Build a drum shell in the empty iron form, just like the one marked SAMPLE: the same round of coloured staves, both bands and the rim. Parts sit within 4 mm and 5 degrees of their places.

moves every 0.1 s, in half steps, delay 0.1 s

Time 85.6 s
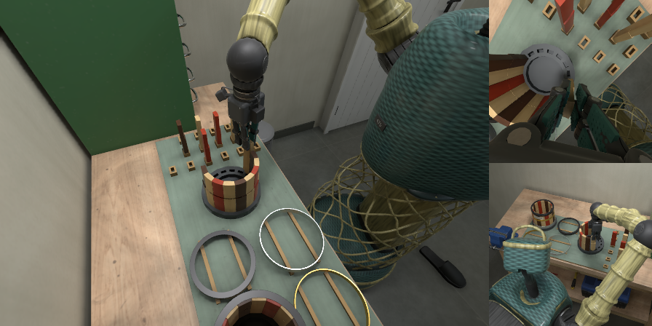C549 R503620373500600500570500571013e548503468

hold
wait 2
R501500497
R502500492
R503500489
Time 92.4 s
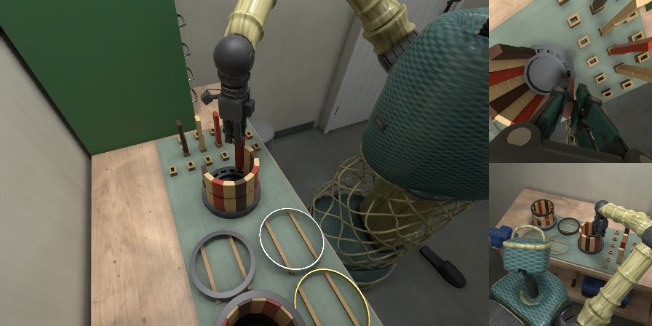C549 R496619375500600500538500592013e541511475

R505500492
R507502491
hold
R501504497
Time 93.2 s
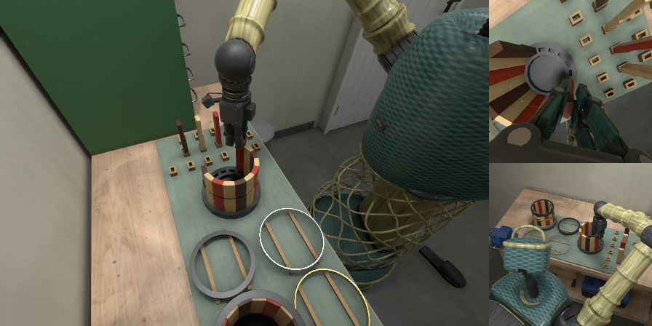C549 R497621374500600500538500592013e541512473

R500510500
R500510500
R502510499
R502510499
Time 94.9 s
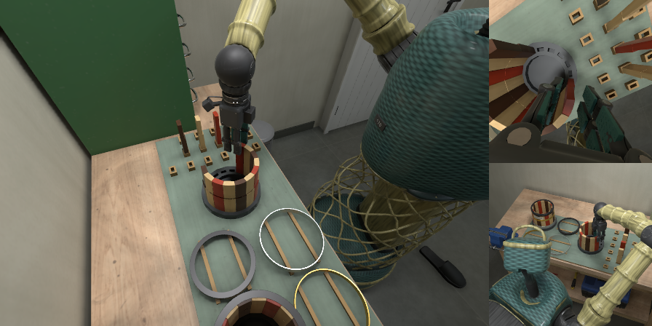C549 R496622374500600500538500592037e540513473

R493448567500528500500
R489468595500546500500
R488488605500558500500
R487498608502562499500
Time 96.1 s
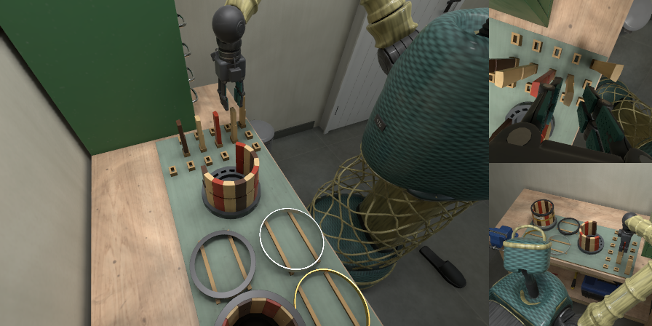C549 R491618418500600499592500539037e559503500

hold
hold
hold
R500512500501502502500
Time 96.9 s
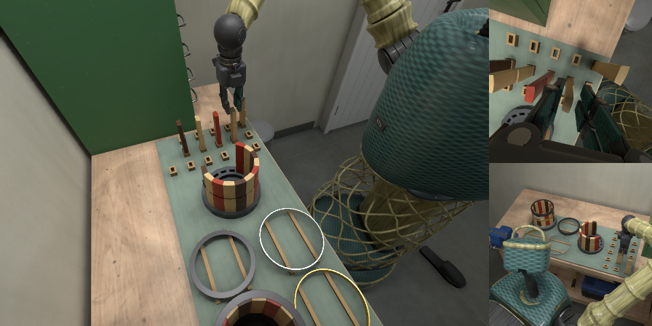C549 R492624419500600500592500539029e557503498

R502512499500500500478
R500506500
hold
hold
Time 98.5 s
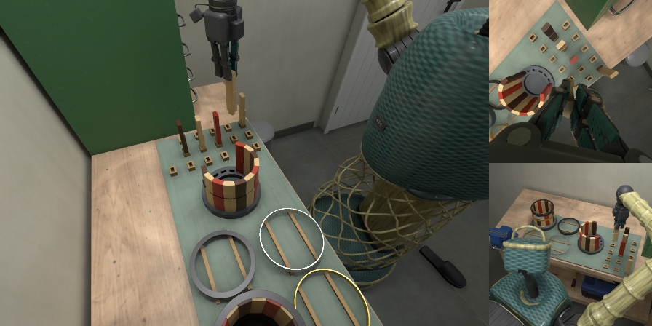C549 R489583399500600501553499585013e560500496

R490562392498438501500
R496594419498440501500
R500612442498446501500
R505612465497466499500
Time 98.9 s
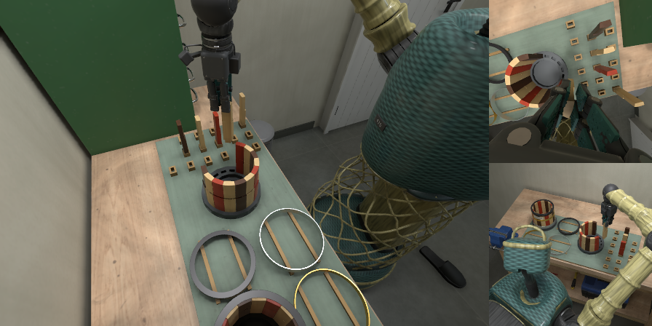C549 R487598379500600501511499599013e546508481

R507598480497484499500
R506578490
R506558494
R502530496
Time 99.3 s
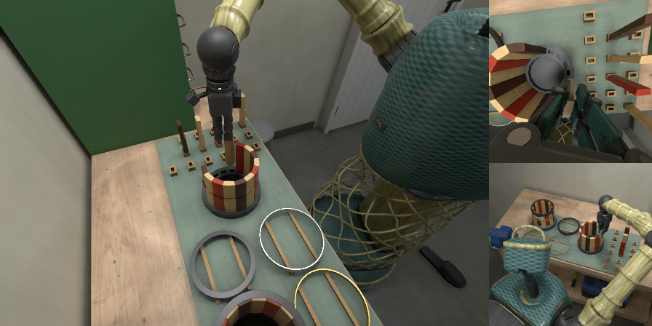C549 R488617375500600500500500600013e537517477

hold
hold
hold
R502500499
R505502497
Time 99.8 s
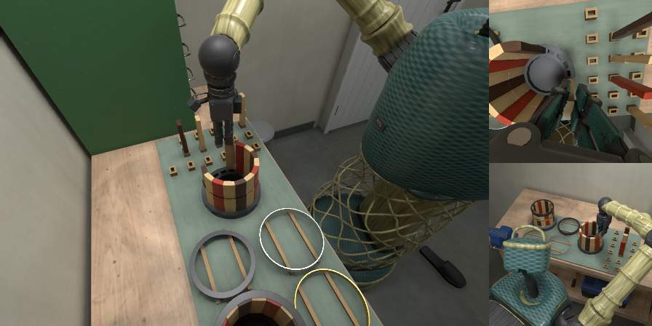C549 R488619375500600500500500600013e536518477

R509502495
R507502496
R503502498
R500504500
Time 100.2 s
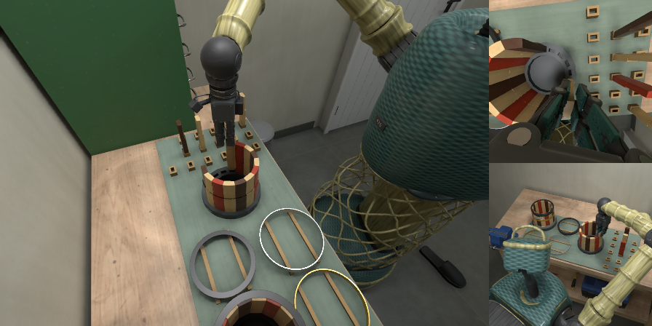C549 R489620374500600500500500600013e536518476

R500506500
R500508500
R502508499
R500510500
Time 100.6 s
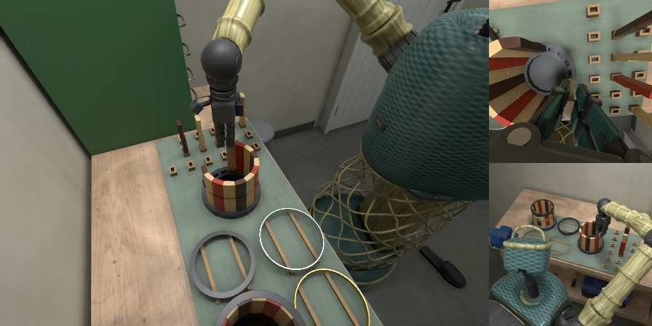C549 R489621374500600500500500600013e536519476

R500510500
R500510500
R500510500
R500510500
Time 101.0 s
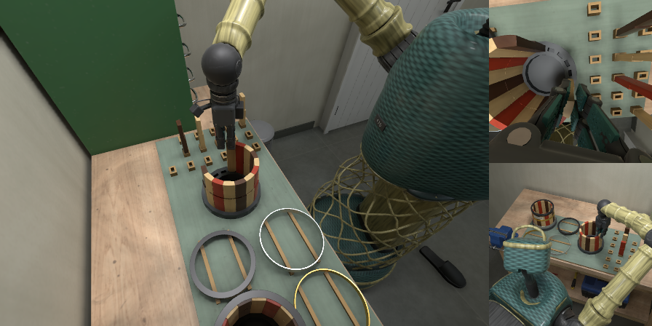C549 R489623374500600500500500600013e535520476

R502508499
R502506499
hold
R500502500
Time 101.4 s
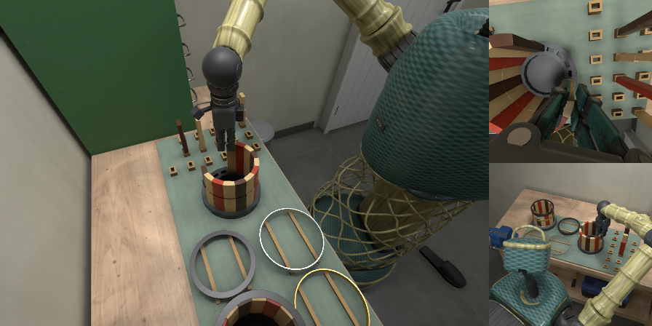C549 R489625374500600500500500600013e535520475

hold
R500502500500500500514
hold
hold
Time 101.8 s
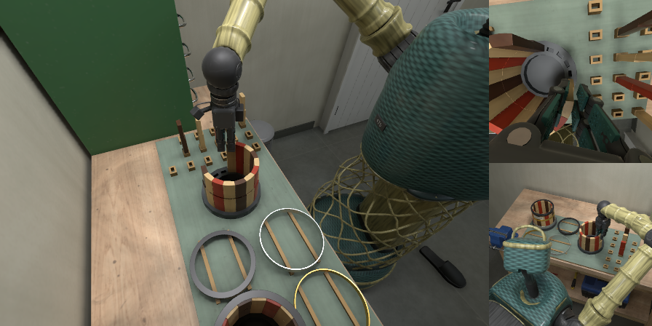C549 R489625374500600500500500600024e535520475

hold
R500498500500500500510
R500476500
R498444501
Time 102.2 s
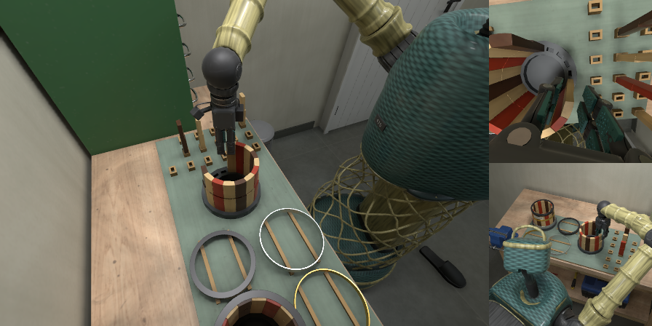C549 R489625374500600500500500600037e535520475

R475434517500520500500
R442448539500546500500
R418472553500568500500
R408492557500580500500
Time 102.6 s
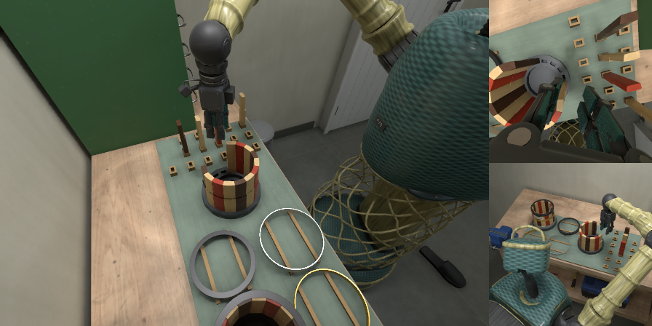C549 R481613380500600500522500598037e538516478

R411500557500584500500
R411502557501586502500
R412506556501582502500
R419512552500574500500
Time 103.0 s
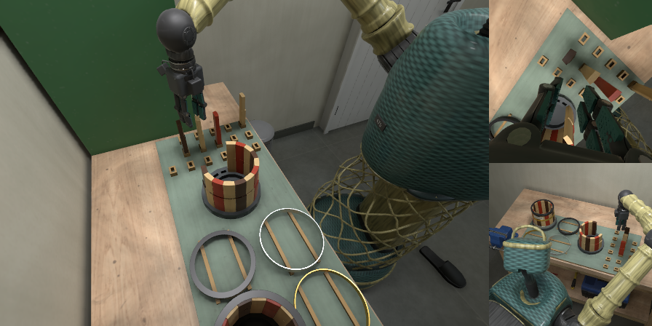C549 R461613392500600500575500566037e538516477

R438524541501550502500
R458532527501524502500
R478526513
hold
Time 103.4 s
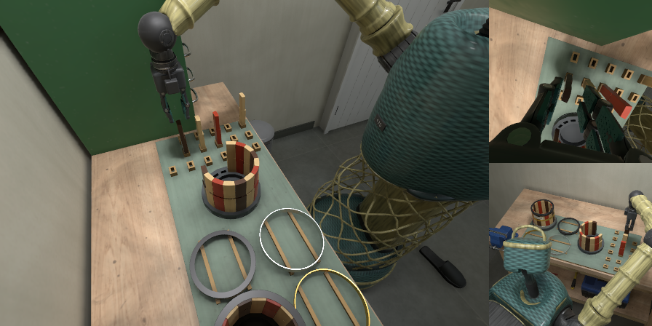C549 R449618400500600500592500539037e535519475

R500502500501500502500
hold
hold
R499508498
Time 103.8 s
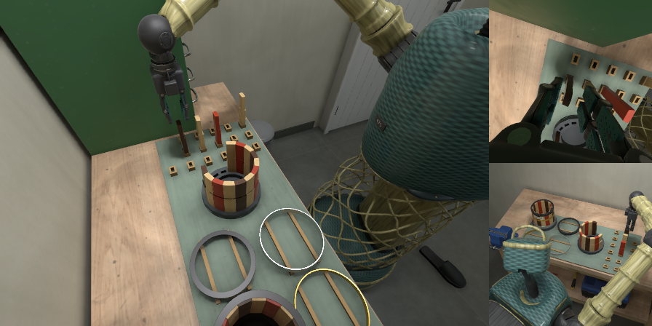C549 R449619401500600500592500539037e535520475

R499520498500500500492
R500528500
R500532500
R500526500
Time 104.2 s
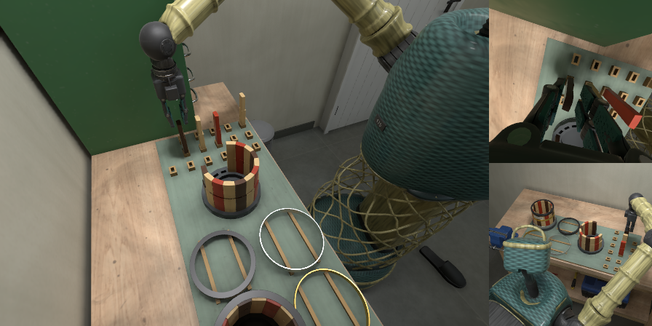C549 R449623401500600500592500539029e534522474

R502516499500500500478
R502508499
hold
R500502500
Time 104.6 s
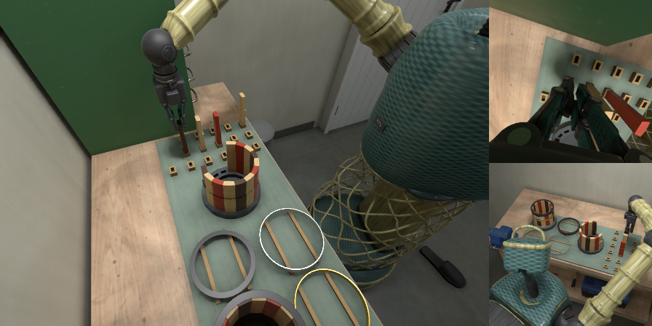C549 R449626400500600500592500539013e532523474

hold
R500486500
R500462500
R502426499500496500500
R503398498500490500500
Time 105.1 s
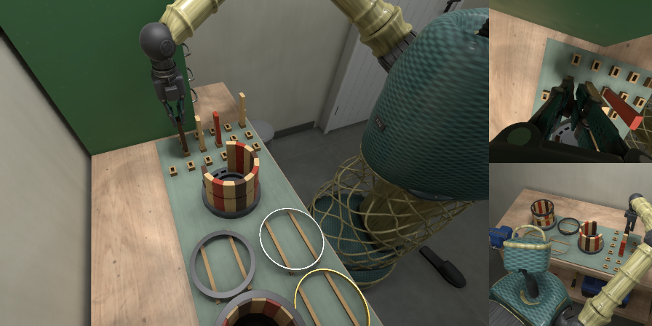C549 R449621401500600500592500539013e533522474

R508382493500470500500
R514378485502444499500e524472509
R531386470502426499500e522474506
R548396455502418499500
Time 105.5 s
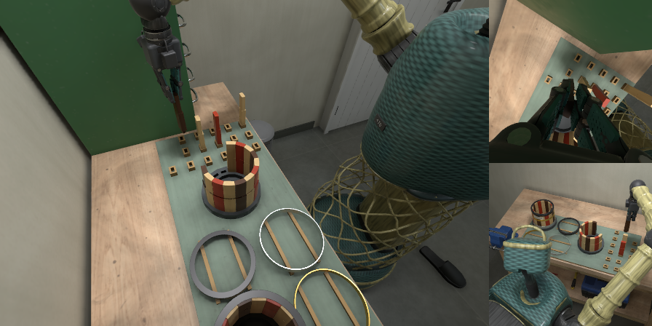C549 R451596398500600500576500565013e539515477

R567428437500416500500
R583466421499416498500
R585514420499416498500
R579552425501416497500
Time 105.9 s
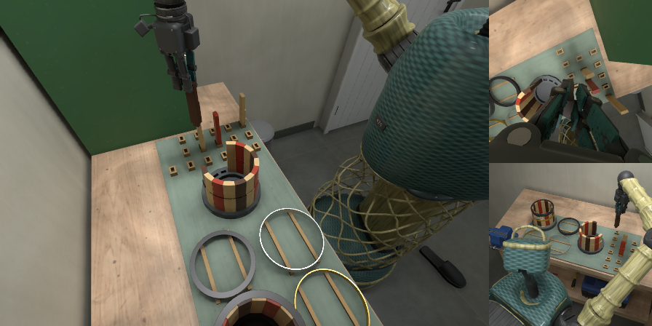C549 R466583384499600500524500597013e542511477

R566586442499420498500
R548608460499428498500
R531610474499448498500
R519602484499474498500
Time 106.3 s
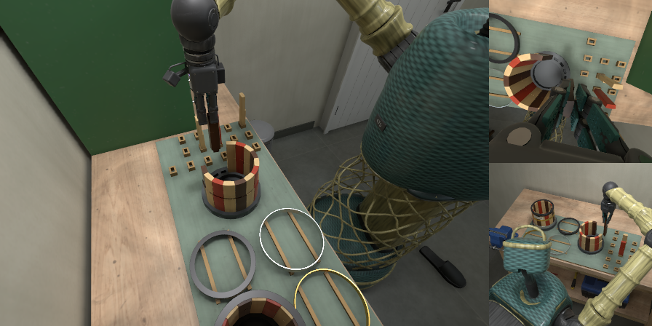C549 R479602373500600501468499595013e536518476

R512582493
R510562497500498500500
R504536500
R502514499
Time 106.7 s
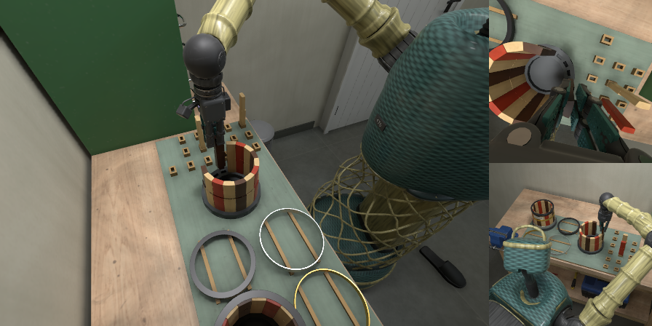C549 R481619372500600501461499592013e531525475

hold
hold
hold
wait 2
R506500499
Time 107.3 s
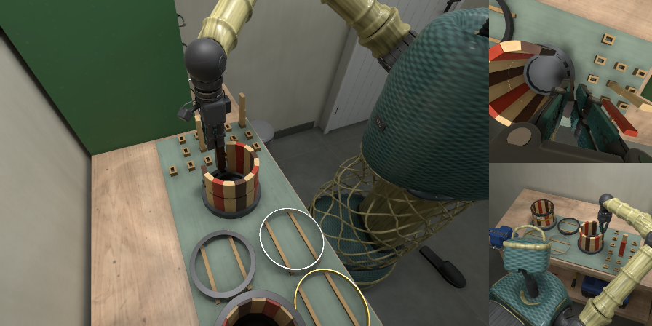C549 R481619371500600501461500592013e531526475

R511500498
R508502498
R502504499
R500506500
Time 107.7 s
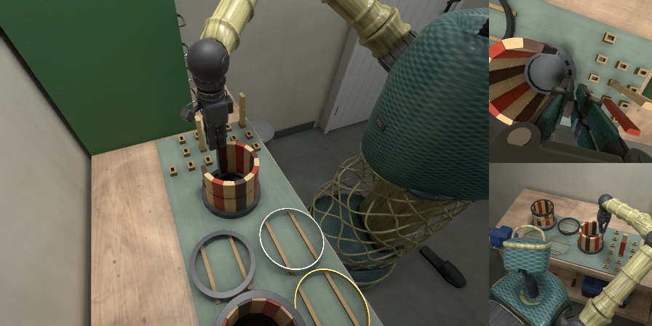C549 R483619371500600501461499592013e531526475

R500506500
R500506500
R502508499
R502510499
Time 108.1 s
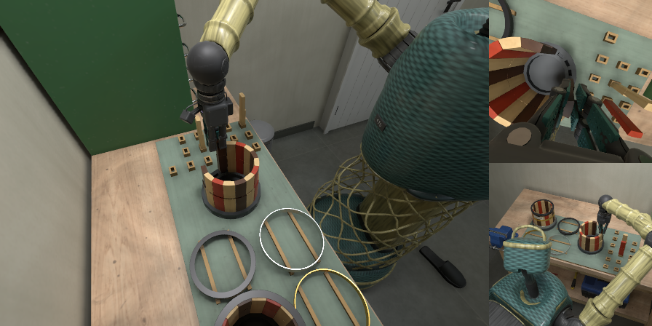C549 R482621371500600501461500592013e530526475

R500512500
R500510500
R500510500
R502510499
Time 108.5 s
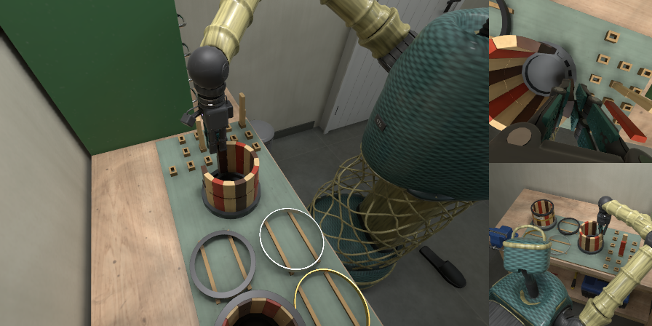C549 R482623371500600501461500592013e530527475

R502508499
R500504500
R500502500
hold
hold
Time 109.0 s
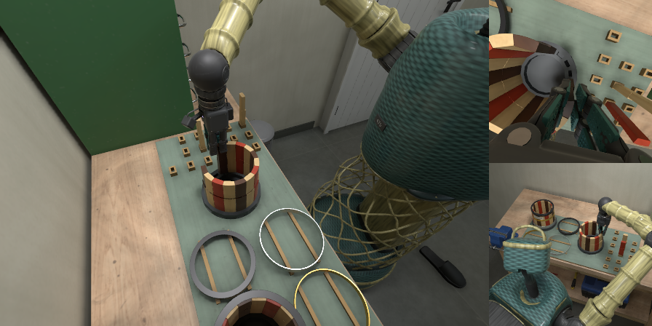C549 R483625371500600500461500592013e529528475

R500502500500500500514
hold
hold
hold
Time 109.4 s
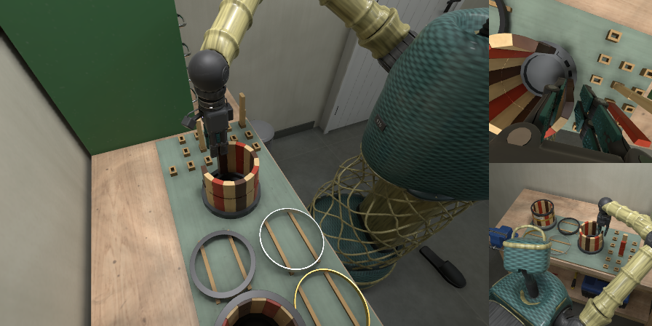C549 R482625371500600500461500592027e529528475

R502482499500500500510
R500450500
R492434514500514500500
R480444537500538500500
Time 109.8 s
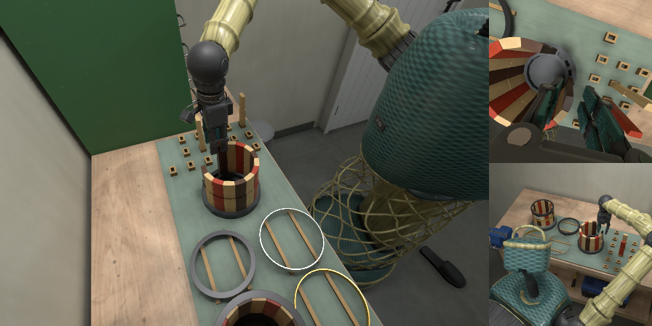C549 R482619372500600500462500593037e530526475

R469468553500562500500
R467486559500578500500
R467496559500584500500
R469498558500586500500e526468508
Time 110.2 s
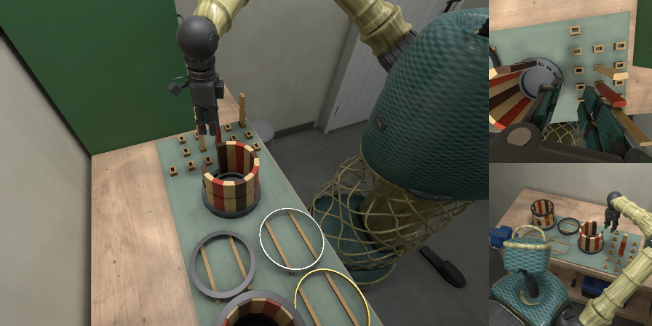C549 R476613383500600500510500599037e536520480

R467500559501588502500
R466500557501588502500
R467504559500586500500
R467510559500584500500
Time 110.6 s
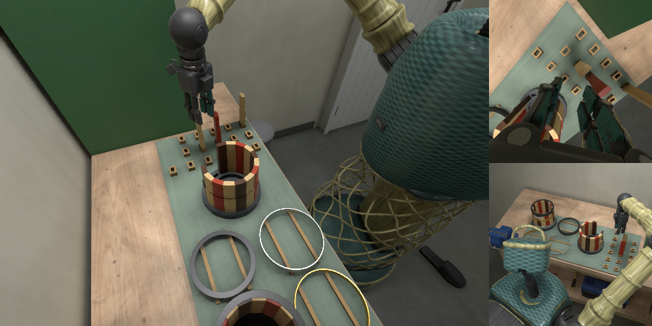C549 R469613395500600500569500572037e541514482

R471518554501566502500
R478528541501536502500
R486528524502514499500
R493516511
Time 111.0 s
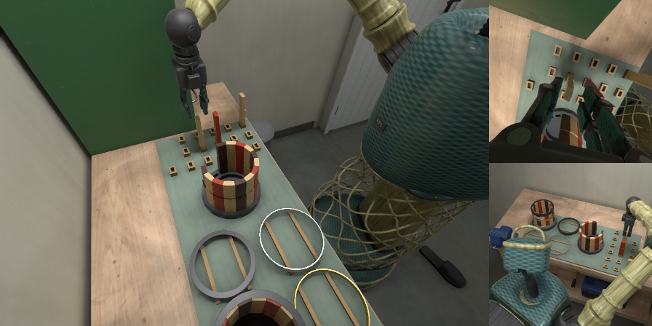C549 R463617406500600500592500540037e543512483

hold
hold
hold
hold
